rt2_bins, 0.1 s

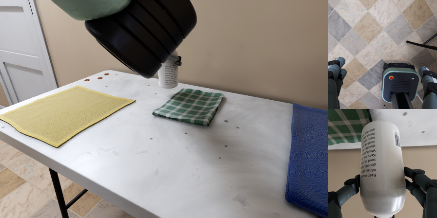R 536 -624 879, 63 -59 -50, 69 73 0, 66, tips 0 -42 146, 12 42 147, -12 41 147. L 545 236 791, 0 0 -100, 0 -100 0, 126, tips 0 75 145, 12 -74 147, -12 -74 147. Camera -177 -426 1078, 86 -22 -47, -25 -97 -2

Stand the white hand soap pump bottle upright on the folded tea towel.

0 112 118 129 128 128 121 151 128 128 128 128 128 128 128 128 128 128 128 128 128 128 128 0 128 128 128 128 128 128 128 128 128
